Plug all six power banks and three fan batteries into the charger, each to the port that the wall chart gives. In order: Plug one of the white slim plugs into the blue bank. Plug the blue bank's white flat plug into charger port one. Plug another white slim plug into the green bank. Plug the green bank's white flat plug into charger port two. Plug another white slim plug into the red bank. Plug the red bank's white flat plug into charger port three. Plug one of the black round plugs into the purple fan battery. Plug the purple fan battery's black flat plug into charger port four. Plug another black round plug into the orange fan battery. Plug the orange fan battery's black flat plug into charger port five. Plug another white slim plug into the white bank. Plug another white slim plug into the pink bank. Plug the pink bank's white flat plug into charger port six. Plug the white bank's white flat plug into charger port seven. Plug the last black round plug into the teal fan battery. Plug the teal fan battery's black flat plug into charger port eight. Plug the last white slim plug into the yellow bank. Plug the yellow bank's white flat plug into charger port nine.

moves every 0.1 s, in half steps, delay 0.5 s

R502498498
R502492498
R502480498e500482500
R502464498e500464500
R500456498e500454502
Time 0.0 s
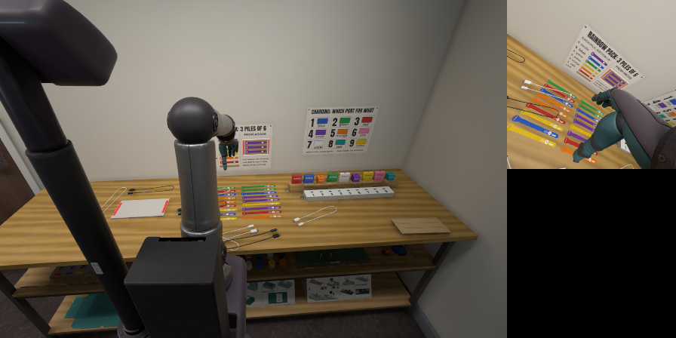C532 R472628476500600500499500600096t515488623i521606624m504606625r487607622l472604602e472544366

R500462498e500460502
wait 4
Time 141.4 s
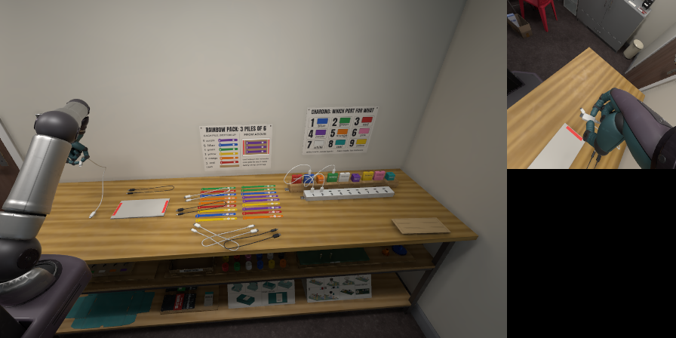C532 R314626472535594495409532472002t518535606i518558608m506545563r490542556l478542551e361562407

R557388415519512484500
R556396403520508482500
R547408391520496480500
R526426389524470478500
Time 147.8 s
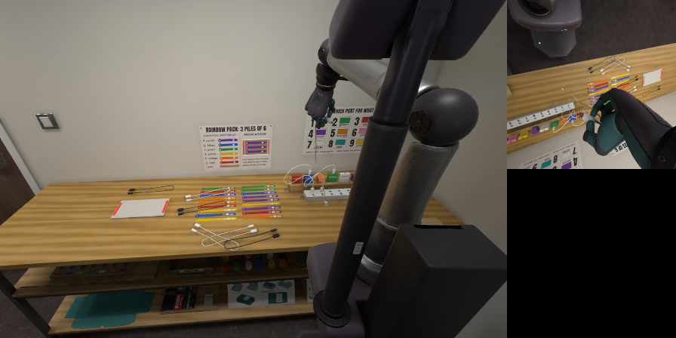C532 R569572449545565561442574464002t518535606i518558608m506545563r490543556l478542551e586536349

hold
hold
hold
hold
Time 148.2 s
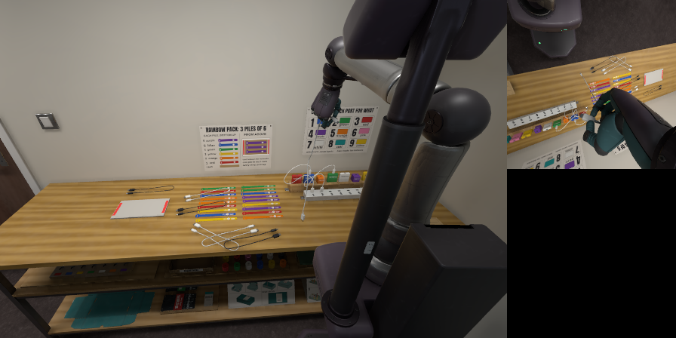C532 R573572449545565561442574464002t518535606i518558608m506545563r490543556l478542551e590536350

hold
hold
hold
hold
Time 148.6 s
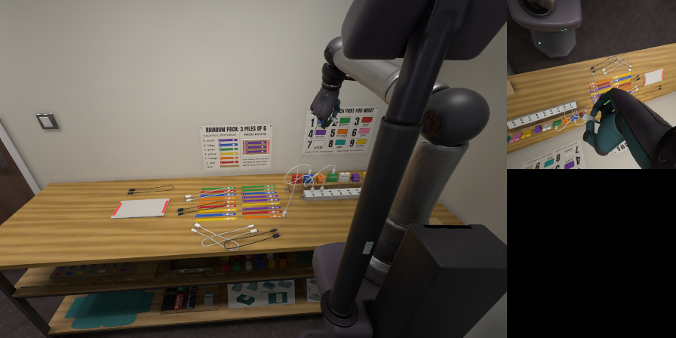C532 R572572449545565561443574464002t518535606i518558608m506545563r490543556l478542551e590536350

hold
hold
hold
hold
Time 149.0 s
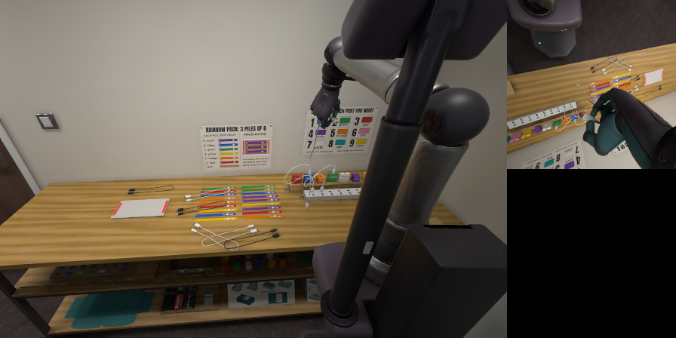C532 R572572449545565561443574464002t518535606i518558608m506545563r490543556l478542551e590536350

hold
R494524499
R482550504502498502500
R473588513504496502500
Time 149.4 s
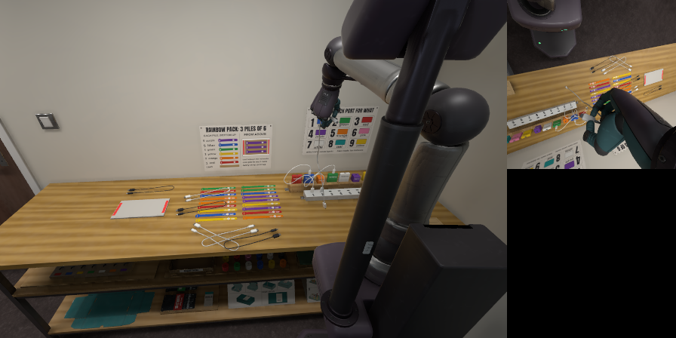C532 R572572449545565561443574464002t518535606i518558608m506545563r490543556l478542551e590536350

R469612527506494503500
R475628547509492505500
R481630564513492507500
R490628579513494509500
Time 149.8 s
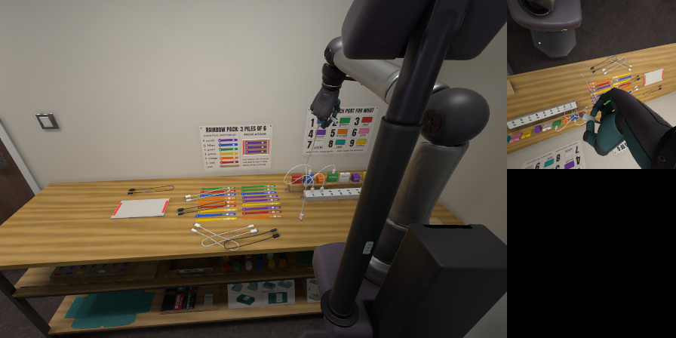C532 R572573449545565561442574464002t518535606i518558608m506545563r490543556l478542551e590536350

R495624587513494509500
R496622593511494505500
R498620597508492503500
R496618599504492502500
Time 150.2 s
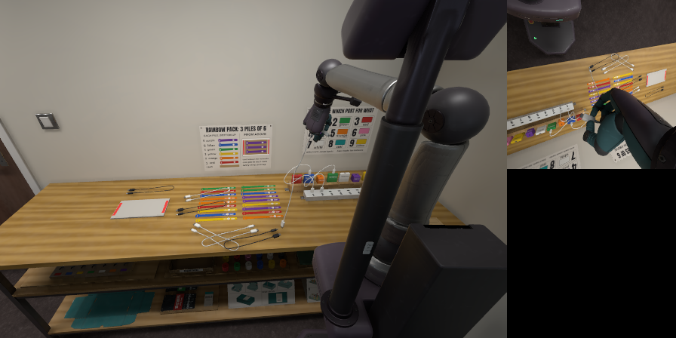C532 R567588453543564564443574465002t518535606i518558608m506545563r490543556l478542551e592536352

R498616601502490500500
R499616603500490502500
R501614602501490506500
R501614604500490516500e538572629
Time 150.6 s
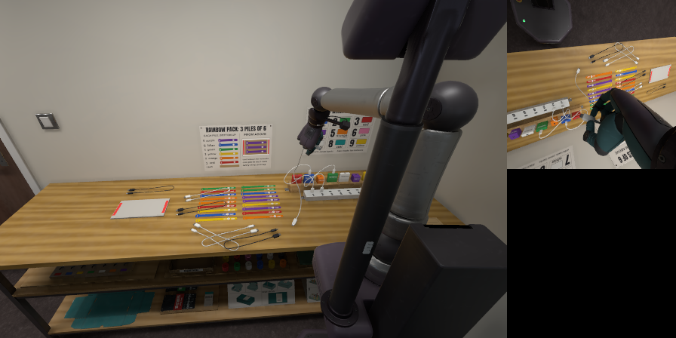C532 R566608467539561569441574468002t518535606i518558608m506545563r490543556l478542551e598536366

R503610604501490526500
R505610606500492540500
R507606608501496550500
R507598602504500560500
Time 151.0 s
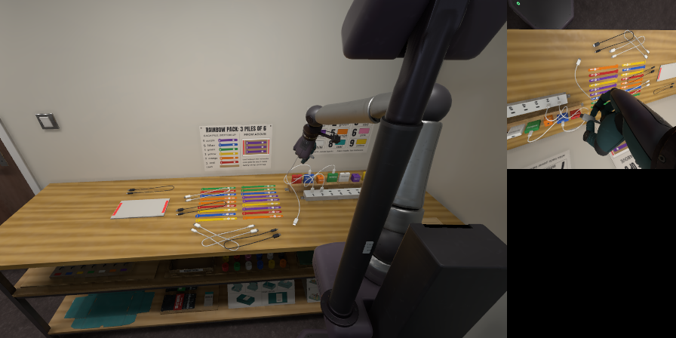C532 R565627483536560571442574466002t518535606i518558608m506545563r490543556l478542551e603542389

R508590596509506567500
R509578586513514571500
R508570578517520571500
R507564572521524570500
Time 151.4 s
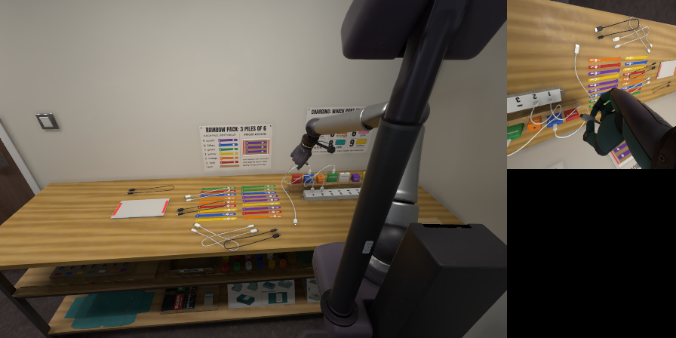C532 R564645500525565572436567463002t518535606i518558608m506545563r490543556l478542551e610554408

R505560568525528568500
R506552560524528560500
R507542548523526548500
R507526529517518530500
